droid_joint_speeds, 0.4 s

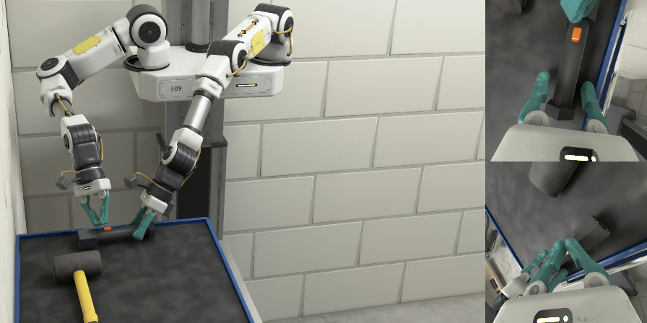R joints 88 115 81 97 65 -50 43, 522 -358 65, 55 14 -82, -39 -83 -40, 0. L joints -43 89 -7 41 57 26 88, 513 -273 26, 21 -56 -80, -98 -7 -20, 48. Torso joints 896. Camera 1961 -462 930, -86 26 -44, 26 96 5

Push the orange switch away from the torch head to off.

[-0.01, 0.00, 0.00, -0.02, 0.00, 0.01, 0.00, 1.00, 0.00, 0.04, -0.03, -0.07, -0.02, 0.04, 0.05, 0.89, 0.000]
